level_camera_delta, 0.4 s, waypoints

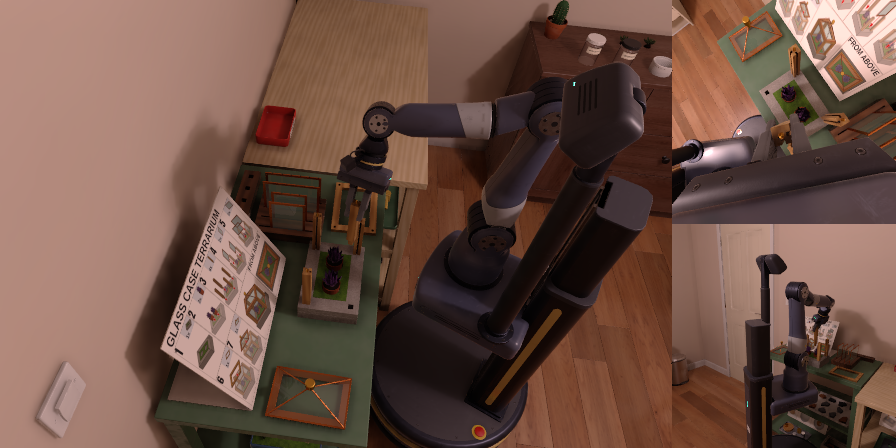R 88 881 770, -19 90 -39, -91 -1 40, 20. Base. Camera 1143, 4 77 64, 100 -5 0

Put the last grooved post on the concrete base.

R508557391500471500480 B500500500
